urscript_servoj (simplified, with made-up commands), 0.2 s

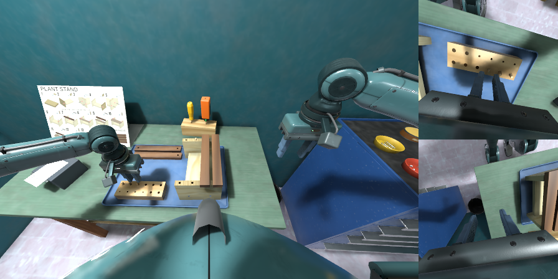R joints 89 62 -78 124 96 -99 64, 368 -236 246, 0 1 -100, 1 100 1, 50. L joints 74 66 -93 119 76 -77 52, 375 280 86, 0 -1 -100, 3 100 -1, 20. Torso joints 408. Base. Head 0 45. Camera 111 0 558, 71 0 -71, 0 -100 0
right: servoj([1.5526, 1.0750, -1.3655, 2.1670, 1.6709, -1.7219, 1.1139])
right: rq_move(139)
left: servoj([1.2950, 1.1591, -1.6259, 2.0688, 1.3226, -1.3496, 0.9128])
left: rq_move(209)
set_torso([0.408])
set_base([0.000, 0.000, 0.0000])
set_head([-0.0009, 0.7871])

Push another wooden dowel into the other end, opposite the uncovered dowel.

right: servoj([1.5518, 1.0751, -1.3661, 2.1672, 1.6701, -1.7214, 1.1137])
left: servoj([1.2881, 1.1591, -1.6284, 2.0648, 1.3151, -1.3420, 0.9121])
set_base([0.000, 0.000, 0.0002])
